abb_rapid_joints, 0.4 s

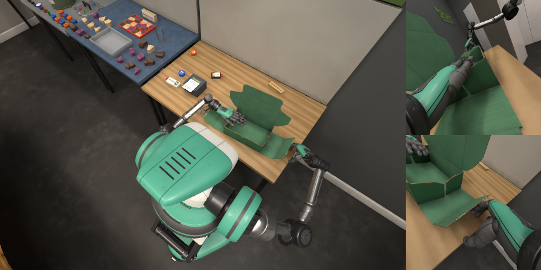R joints 33 49 -17 91 81 -67 -13, 548 -275 24, -12 32 -94, 89 46 4, 61, tips 15 9 125, 24 85 126, 6 85 125, -10 40 66, -21 39 60. L joints 42 27 -23 73 100 -82 -71, 528 108 9, -9 -50 -86, -13 86 -49, 30, tips 57 -103 74, 27 -143 97, 4 -153 102, -18 -144 98, -40 -123 85. Torso joints 207. Base. Camera -95 -187 1124, 37 31 -88, 59 -80 -4
T_ROB_R: MoveAbsJ [33.3,49.5,-16.7,90.7,80.5,-67.2,-12.6], vmax, fine, tool0;
T_ROB_R: g_MoveTo 60.6;
T_ROB_R: Set_thumb [14.8,9.2,124.8];
T_ROB_R: Set_index [23.7,84.8,125.6];
T_ROB_R: Set_middle [6.2,84.9,125.3];
T_ROB_R: Set_ring [-9.8,40.2,66.4];
T_ROB_R: Set_little [-21.2,38.8,60.1];
T_ROB_L: MoveAbsJ [41.9,27.3,-22.8,73.0,100.3,-81.8,-70.8], vmax, fine, tool0;
T_ROB_L: g_MoveTo 29.8;
T_ROB_L: Set_thumb [57.3,-103.3,73.8];
T_ROB_L: Set_index [26.6,-143.0,97.1];
T_ROB_L: Set_middle [4.4,-153.0,101.7];
T_ROB_L: Set_ring [-17.9,-144.5,97.7];
T_ROB_L: Set_little [-39.9,-123.0,84.8];
Set_torso [206.9];
Set_base [0.0,0.0,0.0];

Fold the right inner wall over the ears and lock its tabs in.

T_ROB_R: MoveAbsJ [33.5,50.6,-19.4,94.9,75.4,-65.0,-9.1], vmax, fine, tool0;
T_ROB_R: g_MoveTo 60.9;
T_ROB_R: Set_thumb [14.9,9.1,124.8];
T_ROB_R: Set_index [24.5,85.6,125.6];
T_ROB_R: Set_middle [6.2,84.0,126.0];
T_ROB_R: Set_ring [-9.8,40.2,66.5];
T_ROB_R: Set_little [-21.0,38.8,60.1];
T_ROB_L: MoveAbsJ [41.6,27.0,-23.0,71.7,100.2,-81.9,-71.5], vmax, fine, tool0;
T_ROB_L: g_MoveTo 30.6;
T_ROB_L: Set_thumb [55.6,-102.4,75.9];
T_ROB_L: Set_index [26.7,-143.2,96.9];
T_ROB_L: Set_middle [4.4,-153.9,101.5];
T_ROB_L: Set_ring [-18.0,-144.5,97.7];
T_ROB_L: Set_little [-40.9,-122.2,85.7];
Set_torso [205.9];
